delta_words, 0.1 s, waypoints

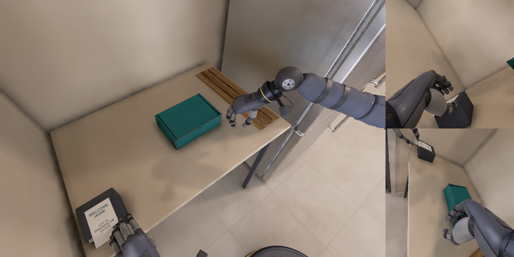R 163 537 431, 0 100 0, -100 0 9, 20, tips 15 29 124, 21 64 126, 4 64 126, -12 65 122, -27 67 110. L -179 571 108, -56 53 64, 39 85 -36, 26, tips 15 -27 124, 21 -68 126, 4 -67 125, -13 -68 122, -27 -70 109. Base. Camera 1474, -1 79 61, 100 2 0

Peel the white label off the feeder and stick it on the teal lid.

R right 0 close 1t500500500i501500500m500500500r500501500l500499500 L left 18 up 2 near 51 ccw 8 tipleft 3 open 1t500500500i500500500m500500500r500500500l500500500 B499500500
